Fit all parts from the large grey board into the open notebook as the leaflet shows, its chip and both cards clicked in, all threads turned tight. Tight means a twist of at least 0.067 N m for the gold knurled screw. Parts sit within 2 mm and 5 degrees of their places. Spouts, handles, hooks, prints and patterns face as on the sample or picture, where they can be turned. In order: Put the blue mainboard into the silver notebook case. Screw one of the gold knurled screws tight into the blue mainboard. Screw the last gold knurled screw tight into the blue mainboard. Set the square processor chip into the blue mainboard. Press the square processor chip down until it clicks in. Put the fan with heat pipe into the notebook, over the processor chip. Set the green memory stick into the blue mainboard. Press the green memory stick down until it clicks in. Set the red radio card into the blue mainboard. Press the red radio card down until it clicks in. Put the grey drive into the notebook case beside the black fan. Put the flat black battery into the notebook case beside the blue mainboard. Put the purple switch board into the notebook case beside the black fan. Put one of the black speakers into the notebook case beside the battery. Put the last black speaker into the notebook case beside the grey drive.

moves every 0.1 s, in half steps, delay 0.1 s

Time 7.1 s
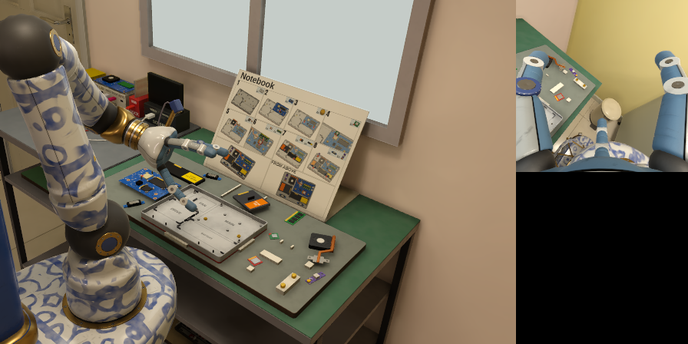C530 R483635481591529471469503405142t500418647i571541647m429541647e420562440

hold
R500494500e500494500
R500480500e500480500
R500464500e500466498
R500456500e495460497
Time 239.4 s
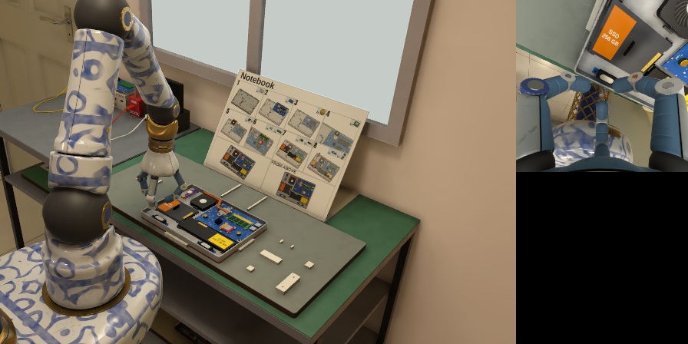C530 R450683525493600493578501437037t500473633i523513633m477513633e438559479

R569460537535500482500t500494505
R572464538537500479500
R572466538537500479500t500499501
R570466539537500479500
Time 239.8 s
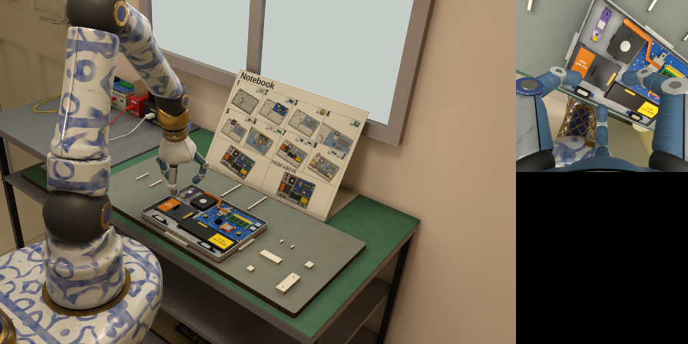C530 R464674533506598518578507438059t500462640i533519640m468519639e439555470

R565470535535500480500t500500499
R552476528527500483500t500500499
R533486516518500489500
R518494509
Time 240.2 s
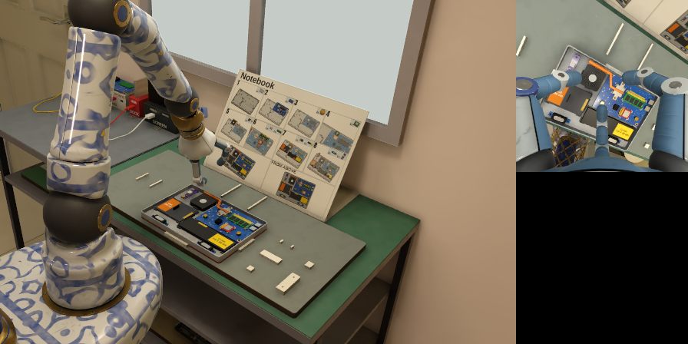C530 R478667542519589542579511440059t500462639i533519640m467519639e441553465

hold
R500500500502500500500
hold
hold
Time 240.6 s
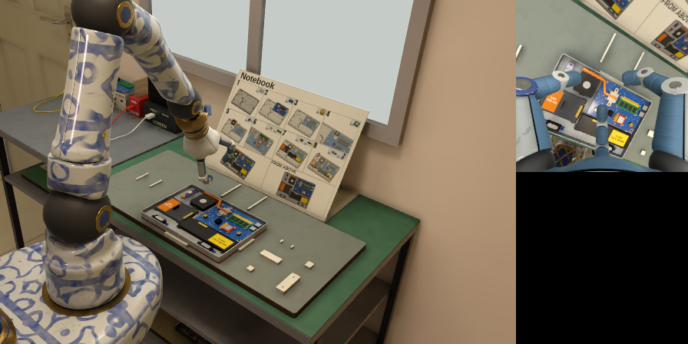C530 R481667543521587545580512441060t500462639i533519640m467519639e442553465

hold
hold
hold
hold
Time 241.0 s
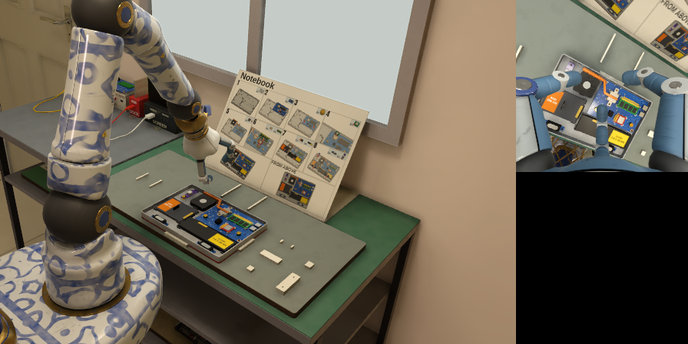C530 R481667543521586546580512441060t500462639i533519640m467519639e442553465

hold
hold
hold
hold
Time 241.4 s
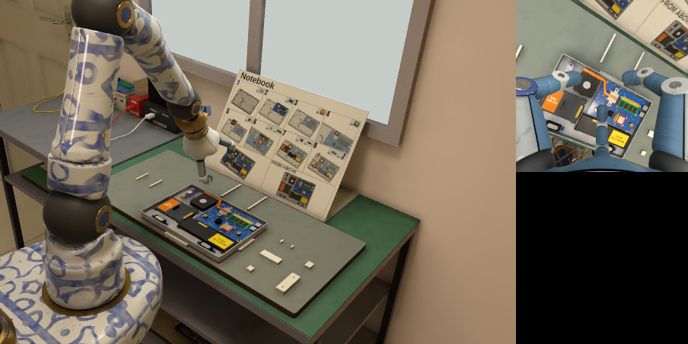C530 R481667543521586545580512441060t500462639i533519640m467519639e442553465

done
